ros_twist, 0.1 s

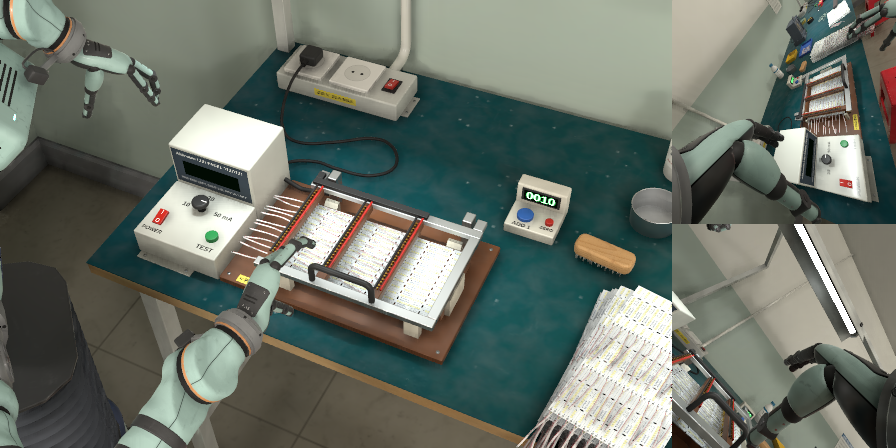R 580 -242 178, 69 43 -58, 42 42 81, 81, tips 13 -11 103, 18 89 104, 3 89 105. L 414 75 285, -4 0 -100, -100 0 4, 81, tips 13 10 103, 18 -89 104, 3 -90 105. Camera 450 -1017 1120, 16 66 -73, 95 -30 -6

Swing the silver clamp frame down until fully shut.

finished: true
